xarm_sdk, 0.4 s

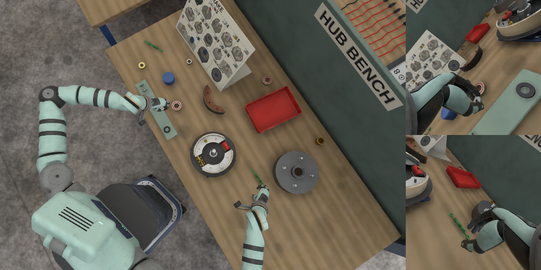R 565 -339 95, -1 10 -99, 100 5 0, 23, tips 13 22 105, 20 58 106, 6 57 105. L 548 224 73, -1 0 -100, -94 35 1, 11, tips 13 -27 105, 19 -50 105, 5 -52 105. Base. Camera 429 -155 1235, 13 13 -98, 69 -72 0
right.set_servo_cartesian([564.8, -339.0, 95.3, -179.7, -6.0, 92.6])
right.set_gripper_position(244)
right.move_thumb(13.0, 21.6, 104.8)
right.move_index(20.3, 57.5, 105.7)
right.move_middle(5.8, 57.0, 105.2)
left.set_servo_cartesian([548.1, 224.2, 72.7, 179.6, -0.1, -110.6])
left.set_gripper_position(119)
left.move_thumb(12.8, -27.1, 104.6)
left.move_index(19.4, -50.3, 104.8)
left.move_middle(4.6, -51.7, 105.3)
base.move(0.0, 0.0, 0.0)

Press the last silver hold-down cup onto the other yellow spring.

right.set_servo_cartesian([614.0, -339.6, 58.7, -180.1, -9.4, 81.4])
right.set_gripper_position(243)
right.move_thumb(13.2, 21.6, 104.8)
right.move_middle(5.5, 56.7, 105.9)
left.set_servo_cartesian([558.9, 131.6, 87.1, 180.0, -0.3, -112.1])
left.set_gripper_position(0)
left.move_thumb(13.3, -43.2, 99.4)
left.move_index(18.3, -43.5, 102.3)
left.move_middle(4.5, -43.5, 101.8)
base.move(-0.1, 0.0, 0.0)
